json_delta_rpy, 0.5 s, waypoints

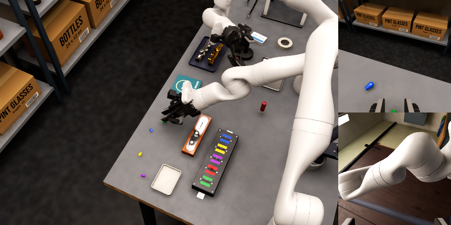R 311 -181 263, -56 78 28, 9 39 -92, 85. L 532 20 56, 72 19 -67, 25 -97 0, 24. Camera 244 704 1143, 22 -53 -82, -94 -35 -2

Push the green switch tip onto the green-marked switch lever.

{"right": {"position": {"x": 0.0, "y": 0.1, "z": 0.0}}, "left": {"position": {"x": -1.3, "y": 1.2, "z": -32.1}, "rotation": {"roll": 0.1, "pitch": 0.2, "yaw": -1.8}}}
